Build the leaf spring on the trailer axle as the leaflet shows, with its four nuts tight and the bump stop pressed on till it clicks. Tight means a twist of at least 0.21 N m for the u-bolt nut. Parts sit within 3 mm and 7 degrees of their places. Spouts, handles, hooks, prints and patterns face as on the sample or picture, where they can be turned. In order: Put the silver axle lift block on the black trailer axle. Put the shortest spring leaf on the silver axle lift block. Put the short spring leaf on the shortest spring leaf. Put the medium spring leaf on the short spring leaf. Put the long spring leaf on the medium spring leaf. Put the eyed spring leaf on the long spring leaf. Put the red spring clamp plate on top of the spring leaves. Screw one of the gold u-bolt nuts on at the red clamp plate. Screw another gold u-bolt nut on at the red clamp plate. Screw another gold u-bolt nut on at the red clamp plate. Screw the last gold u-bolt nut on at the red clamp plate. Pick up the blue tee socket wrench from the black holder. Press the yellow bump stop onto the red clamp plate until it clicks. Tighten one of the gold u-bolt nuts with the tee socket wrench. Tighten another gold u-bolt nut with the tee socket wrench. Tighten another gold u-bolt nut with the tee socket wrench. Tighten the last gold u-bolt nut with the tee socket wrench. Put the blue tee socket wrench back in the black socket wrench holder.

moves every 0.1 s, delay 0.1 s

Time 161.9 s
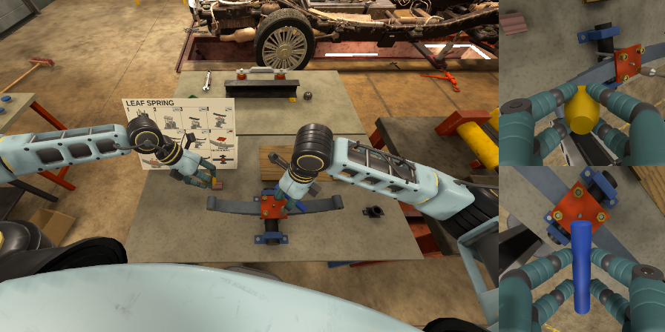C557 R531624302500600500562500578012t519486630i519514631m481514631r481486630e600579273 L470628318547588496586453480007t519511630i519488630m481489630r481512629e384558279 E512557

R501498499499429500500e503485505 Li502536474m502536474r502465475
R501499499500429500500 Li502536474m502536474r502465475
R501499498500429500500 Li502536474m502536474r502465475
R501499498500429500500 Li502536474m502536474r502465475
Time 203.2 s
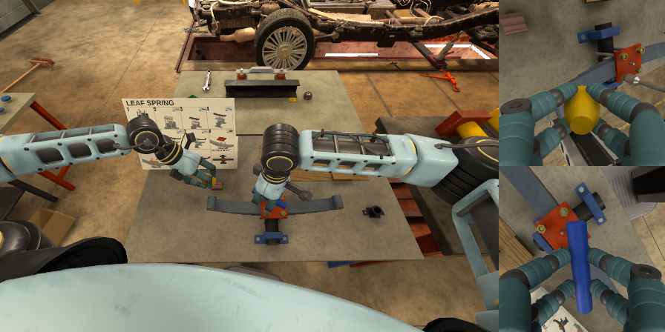C557 R516623302500600500453500412012t519484630i519512631m481515630r481487630e590564285 L471628318547588496586453480007t518511630i519488629m481489630r481511629e384558279 E512557

R501499498500429500500 Li504536474m504536474r504464473
R501499498500429500500 Li504536474m504536474r504464473
R501498498500429500500 Li504536474m504536474r504464473
R501498499500435500500 Li504536474m504536474r504464473
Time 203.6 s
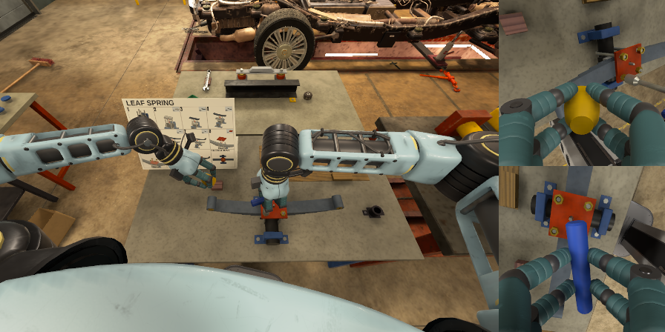C557 R516623302500600500533500406012t519484630i519512631m481515630r481487630e590561285 L471628318547588496586453480007t518511630i519488629m481489630r481511629e384558279 E512557

R501498499500456500500 Li504536474m504536474r504464473
R501499499 Li504536474m504536474r503464473
Li504536474m504536474r503464473
R501499498500498500500 Li504536474m504536474r503464473
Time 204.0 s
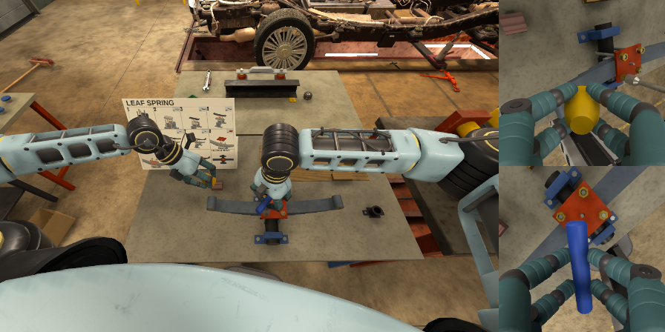C557 R516623302500600500573500432012t519484630i519512631m481515630r481487630e590560285 L471628318547588496586453480007t518511630i519488629m481489630r481511629e384558279 E512557

Li504536474m504536474r503464473
Li504536474m504536474r503464473
Li504536474m504536474r503464473
R500499499500502500500 Li504536474m504536474r503464473
R500500499500505500500 Li504536474m504536474r503464473
